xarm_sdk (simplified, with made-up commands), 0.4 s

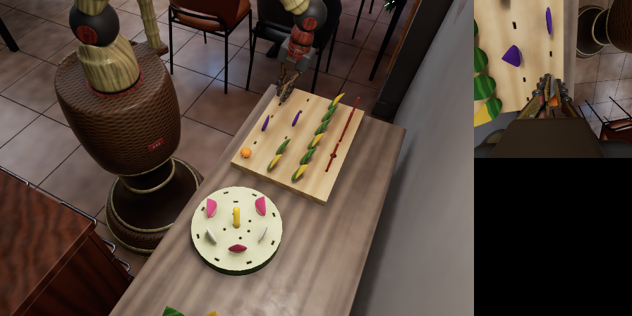R 415 381 904, -15 -6 -99, -93 -35 16, 10. Base. Camera 935 -266 1640, -46 39 -80, 66 75 -1
arm.set_servo_cartesian([415.2, 380.7, 903.8, 171.0, -0.1, -69.5])
arm.set_gripper_position(64)
base.move(0.0, 0.0, 0.0)

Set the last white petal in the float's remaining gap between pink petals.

arm.set_servo_cartesian([436.4, 356.4, 974.0, 171.0, -0.1, -61.9])
base.move(0.1, 0.1, 0.0)
